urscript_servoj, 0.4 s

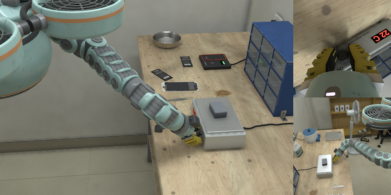R joints 71 25 16 1 52 -27 -55, 366 -521 936, 66 -20 -72, 65 64 41, 25. Torso joints 643. Camera -455 -985 1723, 64 53 -56, 64 -77 0
servoj([1.2371, 0.4389, 0.2774, 0.0232, 0.9032, -0.4767, -0.9679])
rq_move(182)
set_torso([0.643])

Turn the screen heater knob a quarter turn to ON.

servoj([1.2487, 0.4412, 0.2697, 0.0193, 0.9018, -0.4754, -0.9698])
rq_move(138)
